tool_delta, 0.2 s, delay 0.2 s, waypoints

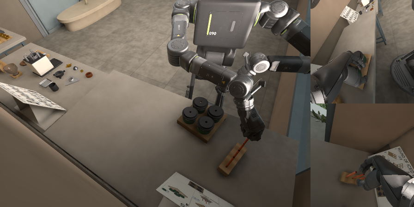R 335 645 336, 0 100 1, 46 1 -89, 25, tips 15 27 124, 23 66 125, 6 67 125, -10 40 66, -21 39 60. L 326 697 626, 0 100 1, 100 0 -3, 26, tips 15 -27 125, 24 -67 125, 6 -68 125, -10 -40 66, -22 -39 59. Base. Camera 847, -7 78 62, 100 9 0

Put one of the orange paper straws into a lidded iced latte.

R507521501499500500501t500499500i500501501m500500501r500500501l501500500 L500500500500500500501t500500500i500500500m500500501r500500500l500500500 B500500500
